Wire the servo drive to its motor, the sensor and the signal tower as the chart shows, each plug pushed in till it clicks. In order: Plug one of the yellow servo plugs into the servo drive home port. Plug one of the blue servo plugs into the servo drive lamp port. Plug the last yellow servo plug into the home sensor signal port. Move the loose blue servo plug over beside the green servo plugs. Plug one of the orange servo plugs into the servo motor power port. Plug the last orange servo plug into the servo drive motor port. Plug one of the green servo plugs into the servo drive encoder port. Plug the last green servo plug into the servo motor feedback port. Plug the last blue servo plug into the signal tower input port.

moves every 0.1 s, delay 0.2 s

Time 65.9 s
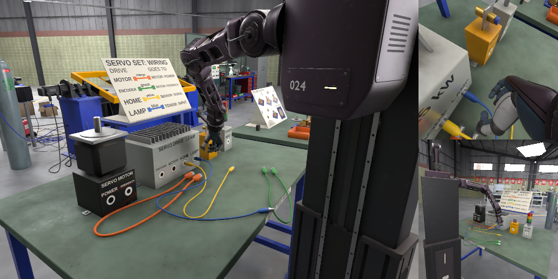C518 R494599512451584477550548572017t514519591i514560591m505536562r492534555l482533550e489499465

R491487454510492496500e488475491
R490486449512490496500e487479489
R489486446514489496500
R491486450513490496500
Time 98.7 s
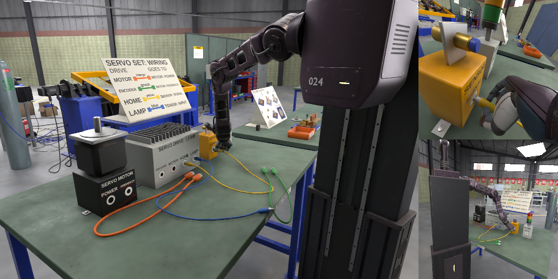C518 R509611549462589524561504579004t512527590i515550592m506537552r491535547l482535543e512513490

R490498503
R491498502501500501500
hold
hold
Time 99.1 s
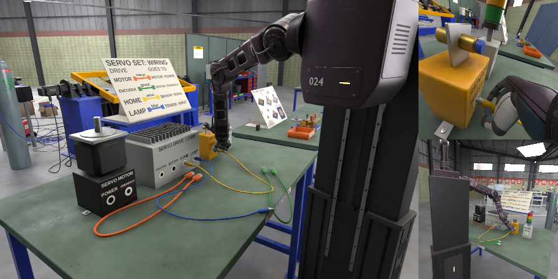C518 R508611550463589525561504579004t511527590i515550592m506537552r491536547l482535543e512513489

hold
hold
R499498500501497500500
R504499499501494500500
R505499498
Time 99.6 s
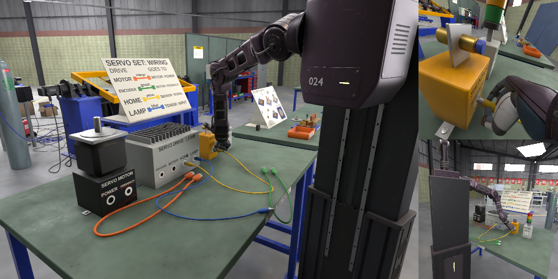C518 R508611550462589525562504579004t511528590i515551592m506537552r491536547l482535543e512513489

R504499498500497500500
hold
hold
hold
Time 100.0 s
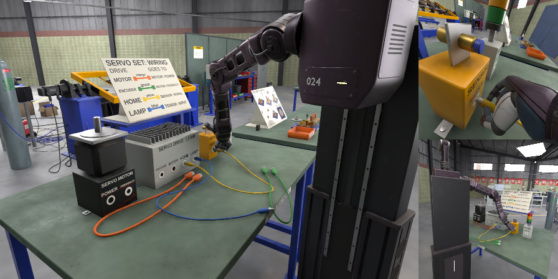C518 R508611550461589523557504582004t513527590i515550592m506537552r491536547l482535543e512513490

R499498498500501500500
R497498499500503500500
R495498500500503500500t506521487i505479483
R493497501500503500500
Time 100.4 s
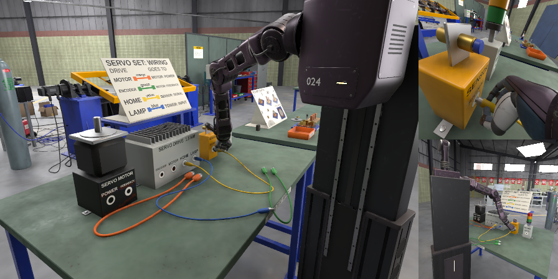C518 R509611550461589523558504582004t513527590i515550592m506537552r491536547l482535543e512513490

R492497502
R490497503501502500500
R489497504
R488497505
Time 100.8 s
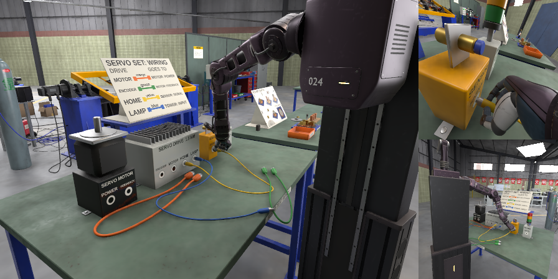C518 R508611550462589524561504579004t513528590i515550592m506537552r491536547l482535543e512513490

hold
hold
hold
hold
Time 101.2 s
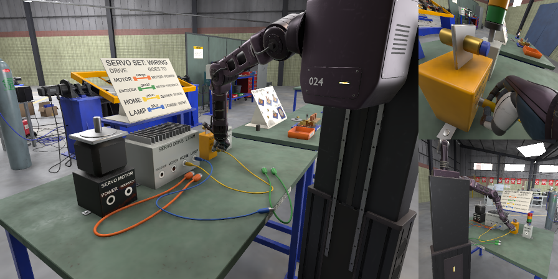C518 R507611551463589525562504578003t513528590i515550592m506537552r491536547l482535543e512514489

R496498500501498501500
R501498498501497501500
R505499495501496500500t507520488
R507500493500496500500
R507499493500497500500
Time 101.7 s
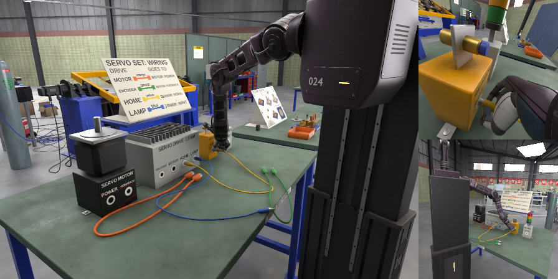C518 R507611551462589525560504580004t514528590i515550592m506537552r491536547l482535543e512513490

R505499494
R502499496
R499499498t501516491i504483488
Rt500506498i501493497
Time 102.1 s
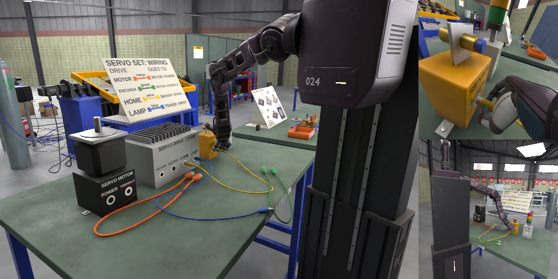C518 R508612550461589523557503582004t518527591i515550592m506537552r491536547l482535543e512513490

Rt500499500i500501500
Rt500497500i500503500
Rt500495500i499505500
Rt498489501i499510499m500499504r500500501l500498502
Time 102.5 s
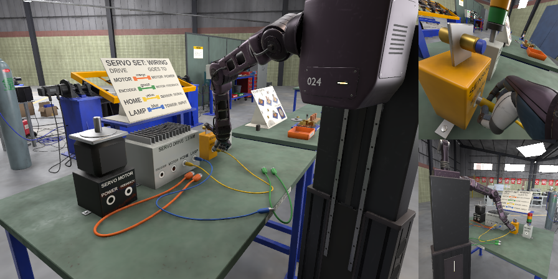C518 R508611550461589523557504582005t517526591i515551592m506537552r491536547l482535543e512513490

Rt498493501i499509499m500499505r500499505l501498503
Rt497497499i499505499m500500505r500500504l500499505
Rt498501499i500501500m500500505r500499503l500499503
Ri500499500m500500505r500500502
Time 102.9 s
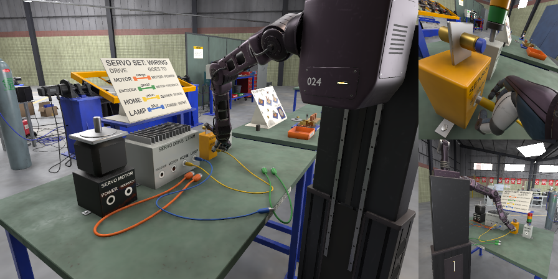C518 R508612550461589523557504582018t516518592i514560591m506536556r492535550l482533545e512513490

Rl500500501
Rr500500502l501500501
Rm499500502
Rr500500502l501500501
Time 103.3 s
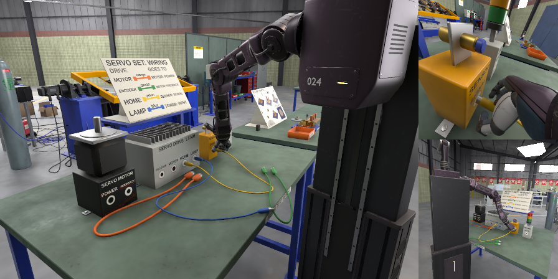C518 R508612550461589523557504582017t514519590i514560591m506536561r492535553l482533548e512513490

Rm499500502l500500502
Rm500501502
Rr500499501l500500501
hold
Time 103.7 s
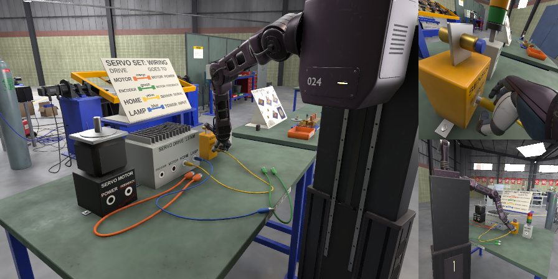C518 R508612550461589523557504582016t514519590i514560591m505536562r492535555l482533550e512513490

hold
R501493498
R504486496
R510478492
R515475488m500500499
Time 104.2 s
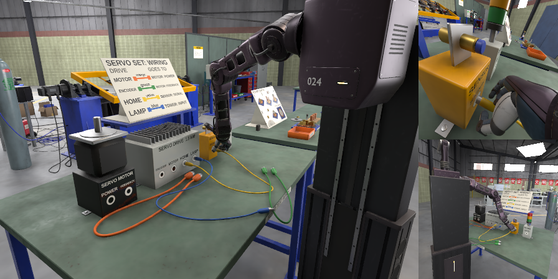C518 R508611550461589523557504582017t514519590i514560591m505537563r492534556l482533550e512513490

R518477486
R518483486
R512491491
R505496496
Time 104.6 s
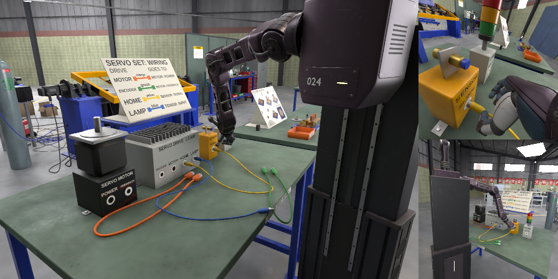C518 R513603546461589523557503582017t514519590i514560591m505537563r492534556l482533550e508503490

hold
hold
hold
B497499500
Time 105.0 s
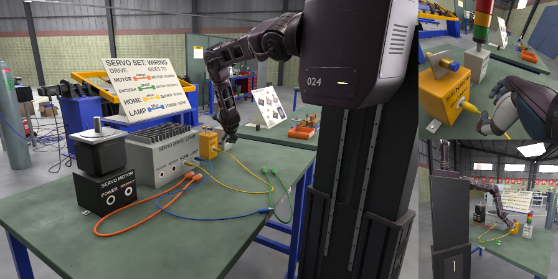C518 R516600544461589523557504582017t514519590i514560591m505537563r492534556l482533550e507501490

B487495500
B474490500
R503501502 B462486500
B452482500
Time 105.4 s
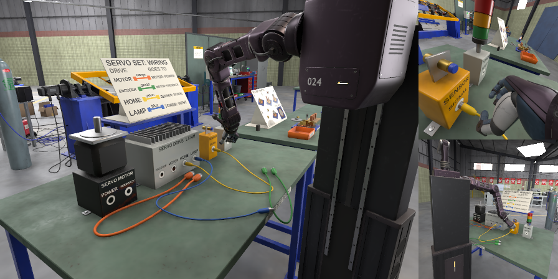C518 R517600546461589524557503582017t514519590i514560591m505537563r492534556l482533550e508501492

B446480500
B446480501
B449481501
B456484500
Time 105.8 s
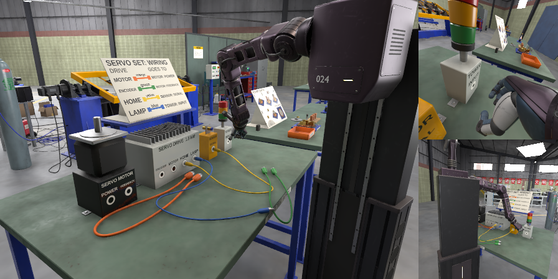C518 R532601568461589523557504582017t514519590i514560591m505537563r492534556l482533550e523501513

B466487500
B479492500
B492497500
hold
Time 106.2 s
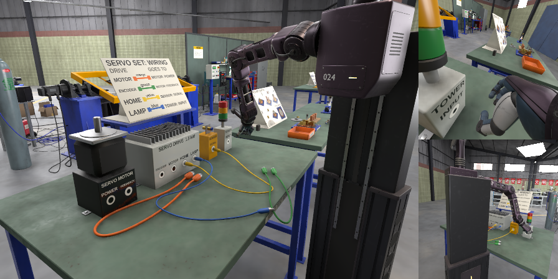C518 R541601581461589523557504582017t514519590i514560591m505537563r492534556l482533550e531501525

hold
hold
hold
hold
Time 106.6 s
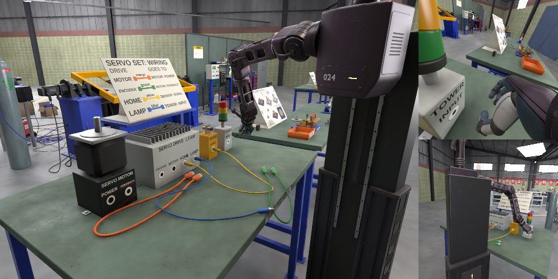C518 R541600580461589523557503582017t514519590i514560591m505537563r492534556l482533550e532501526

hold
hold
R498498481500507499500
R497497462499515499500
